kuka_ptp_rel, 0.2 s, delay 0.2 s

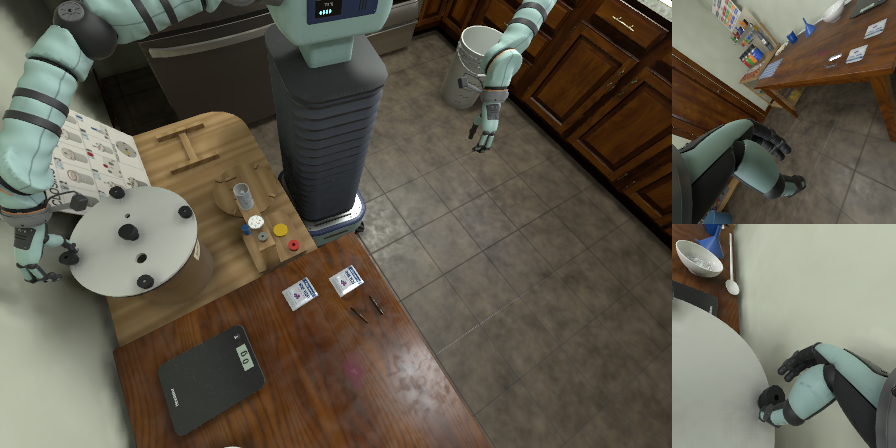R joints 24 85 -38 52 100 -45 27, 412 -743 242, 0 1 -100, 78 -63 -1, 44, tips 12 10 105, 18 66 105, 3 67 105. L joints 63 86 -89 125 49 -44 79, 411 288 223, 0 0 -100, -97 26 0, 32, tips 13 -17 104, 17 -61 105, 3 -62 105. Torso joints 355. Base. Camera 788 -346 868, -38 23 -90, 38 92 7

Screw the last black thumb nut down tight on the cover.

R: PTP_REL {A1 4.22, A2 -3.59, A3 0.58, A4 -7.18, A5 0.43, A6 -2.02, A7 -4.85}
R: GRIP(40.3)
R: SET_thumb({thumb_x 0.9, thumb_y 3.1, thumb_z -0.6})
L: PTP_REL {A1 0.01, A2 -0.01, A3 0.02, A4 0.10, A5 -0.02, A6 -0.14, A7 0.12}
L: GRIP(32.8)
SET_base({forward 0.0, left 0.2, turn_left 0.04})
